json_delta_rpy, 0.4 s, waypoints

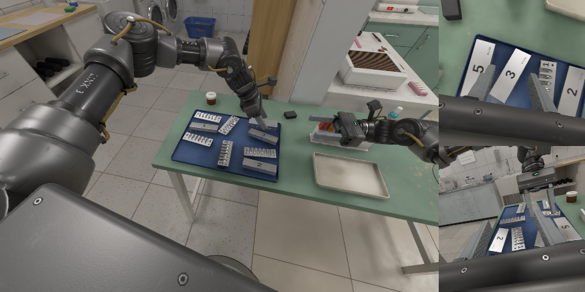R 615 -101 163, -26 97 0, 97 26 0, 68. L 652 62 98, 13 -53 -84, -98 -22 -1, 52. Camera 121 29 564, 58 24 -78, 38 -93 0

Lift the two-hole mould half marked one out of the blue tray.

{"right": {"position": {"x": 0.1, "y": -0.2, "z": -0.1}, "rotation": {"roll": 0.0, "pitch": -0.1, "yaw": 0.0}}, "left": {"position": {"x": -92.8, "y": -8.9, "z": -23.1}, "rotation": {"roll": -0.2, "pitch": 0.6, "yaw": 3.6}}}
